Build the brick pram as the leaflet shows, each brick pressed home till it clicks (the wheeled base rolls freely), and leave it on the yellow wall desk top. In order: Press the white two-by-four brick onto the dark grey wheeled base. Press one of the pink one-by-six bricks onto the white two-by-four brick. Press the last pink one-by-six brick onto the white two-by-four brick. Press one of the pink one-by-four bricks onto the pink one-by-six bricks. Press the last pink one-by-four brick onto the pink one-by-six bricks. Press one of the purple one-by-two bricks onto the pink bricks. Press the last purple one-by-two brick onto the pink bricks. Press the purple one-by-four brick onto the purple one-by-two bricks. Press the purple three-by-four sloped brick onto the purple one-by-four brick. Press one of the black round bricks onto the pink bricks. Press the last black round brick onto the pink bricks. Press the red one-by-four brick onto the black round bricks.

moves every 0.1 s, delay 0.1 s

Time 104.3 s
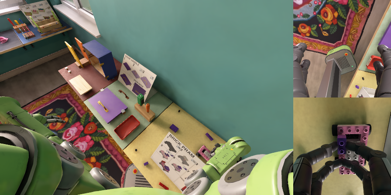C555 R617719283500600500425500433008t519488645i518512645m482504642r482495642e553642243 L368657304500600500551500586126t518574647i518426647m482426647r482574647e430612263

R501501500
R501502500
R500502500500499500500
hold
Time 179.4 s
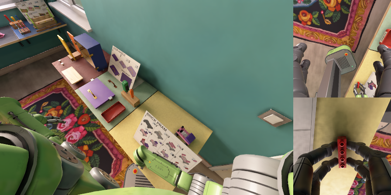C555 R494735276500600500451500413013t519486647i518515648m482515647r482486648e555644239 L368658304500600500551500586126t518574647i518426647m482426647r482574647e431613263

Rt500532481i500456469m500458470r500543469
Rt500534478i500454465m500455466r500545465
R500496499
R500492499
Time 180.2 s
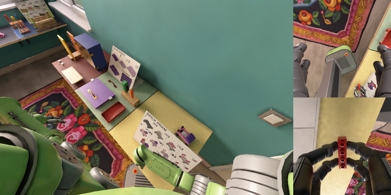C555 R494729276500600500450499413008t519489645i518513646m482513646r482488646e557643237 L368658304500600500551500586126t518574647i518426647m482426647r482574647e431613263

R510451507500516500500
R516446511500519500500
R522445515500521499500
R527447518500522499500
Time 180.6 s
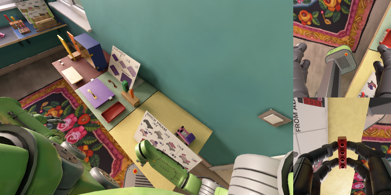C555 R498709279499600500434499425008t519489645i518513646m482513646r482488646e561640234 L368658304500600500551500586126t518574647i518426647m482426647r482574647e431613263

R529450521500523499500
R531452523500523499500
R533454524500522499500
R535456525500521498500
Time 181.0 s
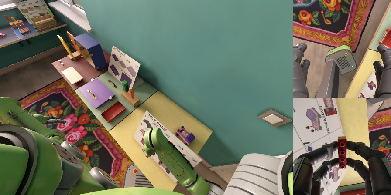C555 R509688287498600500414499449008t519489645i518513646m482513646r482488646e561636230 L368658304500600500551500586126t518574647i518426647m482426647r482574647e431613263

R536458527499521498500
R538462528499520499500
R541468530500519499500
R544475532500519499500
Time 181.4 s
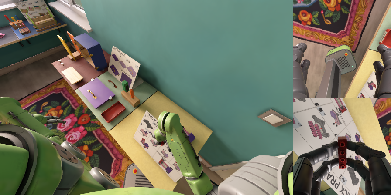C555 R524671298499600500403499476008t519489645i518513646m482513646r482488646e555630231 L368658304500600500551500586126t518574647i518426647m482426647r482574647e431613263

R546488534500520498500
R547501536500521498500
R546517534500522499500
R543529531501524499500
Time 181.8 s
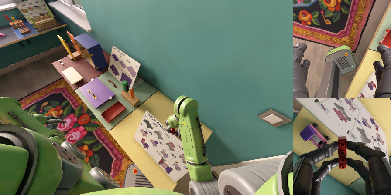C555 R542665311499600499400499504008t519489645i518513646m482513646r482488646e551627239 L368658304500600500551500586126t518574647i518426647m482426647r482574647e431613264

R538538526501526499500
R534544523501528499500
R530549519501528499500
R526552515501527499500
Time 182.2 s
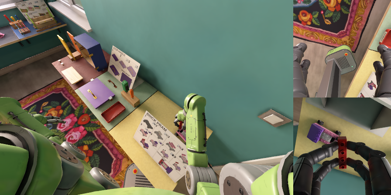C555 R558680323499600499408499539008t519489645i518513646m482513646r482488646e551636248 L368658304500600500551500586126t518574647i518426647m482426647r482574647e431613263

R521553511501525499500
R515552509501522499500
R510546506501518499500
R506538503502513500500
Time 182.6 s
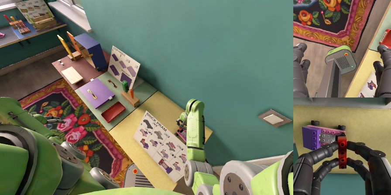C555 R566701328500600499427501569008t519489645i518513646m482513646r482488646e552642253 L368658304500600500551500586126t518574647i518426647m482426647r482574647e430613263

R503527500502509500500
R502518499501506500500
R501508499
R500503499
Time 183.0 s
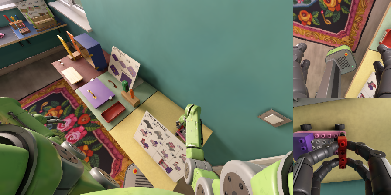C555 R568714329500600500438500579008t519489645i518513646m482513646r482488646e553643254 L368658304500600500551500586126t518574647i518426647m482426647r482574647e431613263

hold
R501500499501500500500
hold
hold
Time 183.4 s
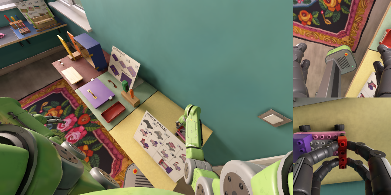C555 R568715329500600500439500579008t519489645i518513646m482513646r482488646e553643254 L368658304500600500551500586126t518574647i518426647m482426647r482574647e431613263

R500502500
R500504500
R501504499
R501502499
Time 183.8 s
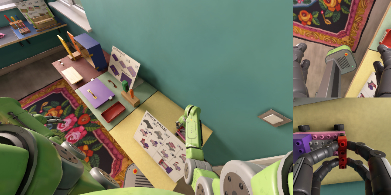C555 R568716329500600500439500579008t519489645i518513646m482513646r482488646e553643254 L368658304500600500551500586126t518574647i518426647m482426647r482574647e431613263

R500501499
R500501499
hold
R501501499
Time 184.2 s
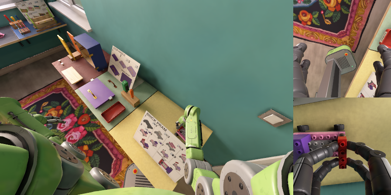C555 R568716329500600500439500579008t519489645i518513646m482513646r482488646e553643254 L368658304500600500551500586126t518574647i518426647m482426647r482574647e431613263

R501501499
R500502499
hold
hold
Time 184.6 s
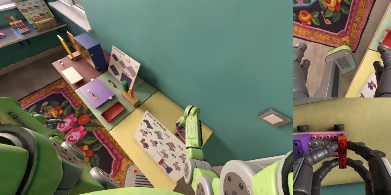C555 R568717329500600500439499579008t519489645i518513646m482513646r482488646e553643254 L368658304500600500551500586126t518574647i518426647m482426647r482574647e431613263

hold
R501502499
R501503498499500500500
R501504498t500531480i500453464m500455465
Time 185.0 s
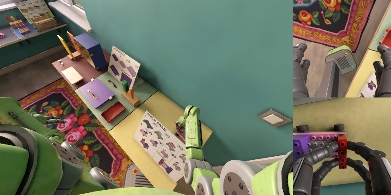C555 R568717329500600501439499579008t519489645i518513646m482513646r482488646e553643254 L368658304500600500551500586126t518574647i518426647m482426647r482574647e431613263

R500505498
hold
hold
hold
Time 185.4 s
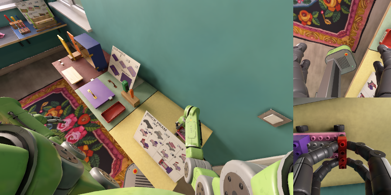C555 R568718330500600500439500579008t519489645i518513646m482513645r482488646e553643255 L368658304500600500551500586126t518574647i518426647m482426647r482574647e431613263

R501501498t500520490i500468482m500470483r500530483
R501499499t500504499i500494498m500494498r500506498
Rt500499500i500501500m500501500r500499500
Rt500499500i500501500m500501500
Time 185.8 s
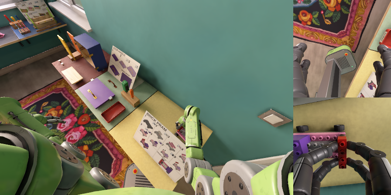C555 R568718329500600499439500579011t519487646i518514647m482514646r482487646e553643255 L368658304500600500551500586126t518574647i518426647m482426647r482574647e431613263

Rt500499500i500501500m500501500r500499500
R501499499t500498500i500501500m500501500r500499500
R501496499t500495500i500504500m500504500r500495500
R500492499t500495500i500505500m500505500r500494500
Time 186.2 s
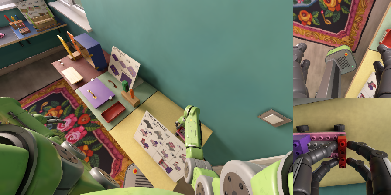C555 R568717329500600499439500579015t519485646i518516647m482516646r482485646e553643255 L368658304500600500551500586126t518574647i518426647m482426647r482574647e431613263

R500486499i500503500m500503500r500496500
R500479499t500498500i500502500m500503500r500497500
R501471500t500493500i500507500m500507500r500493500
R501467499t500488500i500512500m500512500r500488500
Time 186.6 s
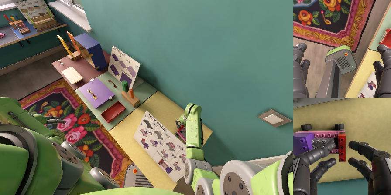C555 R568710329500600500439500579024t519480646i518520647m482521646r482479646e553643254 L368658304500600500551500586126t518574647i518426647m482426647r482574647e431613263

R501461499500500500500t500484500i500516500m500516500r500484500
R500458499t500483500i500517500m500517500r500483500
R500462499
R501469500m500507500
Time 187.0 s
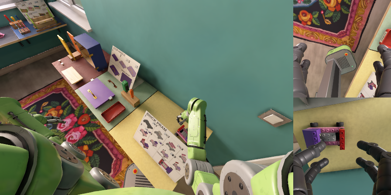C555 R568694329500600501439500579062t519460646i518538647m482538646r482462647e553641253 L368658304500600500551500586126t518574647i518426647m482426647r482574647e431613263

R501478500
R501486500
R500493499
hold
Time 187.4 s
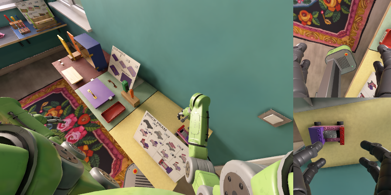C555 R568686329500600500439500579069t519457646i518542647m482543646r482458646e553639255 L368658304500600500551500586126t518574647i518426647m482426647r482574647e431613263

R501500499
hold
hold
hold
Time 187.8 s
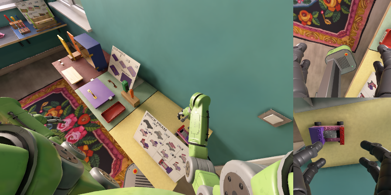C555 R568686329500600500439500579069t519457646i518542647m482543646r482458646e553639255 L368658304500600500551500586126t518574647i518426647m482426647r482574647e431613263

hold
R501500499
hold
hold
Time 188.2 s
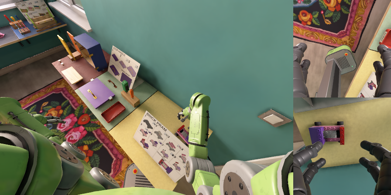C555 R568686329500600500439500579069t519457646i518542647m482543646r482458646e553639255 L368658304500600500551500586126t518574647i518426647m482426647r482574647e431613263

done
